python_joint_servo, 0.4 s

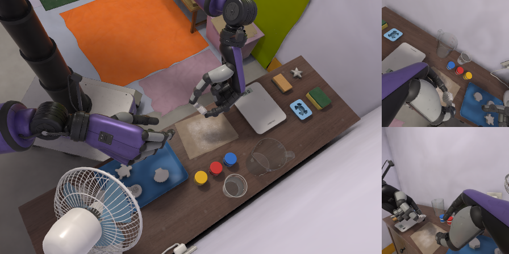R joints -19 26 -11 123 -5 -29 76, 647 -297 175, 54 56 -63, 83 -48 29, 29, tips 26 43 217, 26 122 220, 11 76 129, -17 70 115, -37 68 104. L joints 52 0 -50 57 63 -71 54, 770 -173 165, -56 -60 -58, -78 13 61, 35, tips 26 -40 217, 26 -124 219, 11 -79 110, -18 -75 98, -39 -73 89. Torso joints 677. Camera 741 -639 988, 1 41 -91, 97 21 10
right.servo_j([-0.325, 0.458, -0.184, 2.155, -0.093, -0.513, 1.334])
right.gripper.move(0.029)
right.move_thumb(0.026, 0.043, 0.217)
right.move_index(0.026, 0.122, 0.220)
right.move_middle(0.011, 0.076, 0.129)
right.move_ring(-0.017, 0.070, 0.115)
right.move_little(-0.037, 0.068, 0.104)
left.servo_j([0.901, 0.009, -0.878, 0.992, 1.097, -1.242, 0.934])
left.gripper.move(0.035)
left.move_thumb(0.026, -0.040, 0.217)
left.move_index(0.026, -0.124, 0.219)
left.move_middle(0.011, -0.079, 0.110)
left.move_ring(-0.018, -0.075, 0.098)
left.move_little(-0.039, -0.073, 0.089)
torso.move(0.677)

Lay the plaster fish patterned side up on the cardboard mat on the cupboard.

right.servo_j([-0.245, 0.490, -0.249, 2.262, -0.127, -0.968, 1.266])
right.move_index(0.026, 0.121, 0.220)
right.move_ring(-0.018, 0.071, 0.115)
right.move_little(-0.037, 0.069, 0.105)
left.servo_j([0.952, 0.010, -1.038, 1.041, 0.963, -1.171, 0.956])
left.gripper.move(0.020)
left.move_thumb(0.027, -0.053, 0.215)
left.move_index(0.028, -0.110, 0.216)
left.move_ring(-0.018, -0.076, 0.097)
left.move_little(-0.038, -0.073, 0.089)
